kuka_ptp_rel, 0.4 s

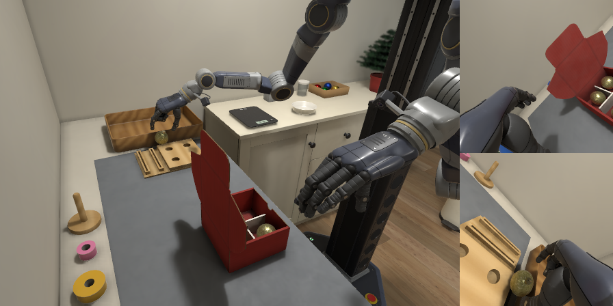R joints 70 31 -57 78 29 -42 -19, 569 -441 88, 25 -20 -95, 97 1 26, 44, tips 15 6 125, 15 86 125, 7 44 74, -10 40 66, -21 39 60. L joints 60 25 -43 116 35 -83 -16, 489 278 245, 26 0 -97, -93 26 -25, 96, tips 15 12 123, 21 -106 124, 4 -106 125, -13 -107 122, -28 -104 102. Torso joints 681. Base. Camera 812 503 545, -42 -75 -51, -88 48 3

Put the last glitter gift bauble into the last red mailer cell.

R: PTP_REL {A1 -1.25, A2 -0.32, A3 -0.10, A4 -5.22, A5 1.37, A6 4.88, A7 -2.11}
R: GRIP(37.3)
R: SET_thumb({thumb_x -1.0, thumb_y 3.2, thumb_z 0.0})
R: SET_index({index_x 0.0, index_y 0.2, index_z 0.0})
R: SET_middle({middle_x -0.2, middle_y 0.1, middle_z -0.1})
R: SET_ring({ring_x 0.0, ring_y -0.1, ring_z -1.2})
R: SET_little({little_x -0.5, little_y 0.8, little_z -0.1})
L: PTP_REL {A1 0.08, A2 -0.06, A3 0.02, A4 0.06, A5 0.04, A6 -0.03, A7 -0.07}
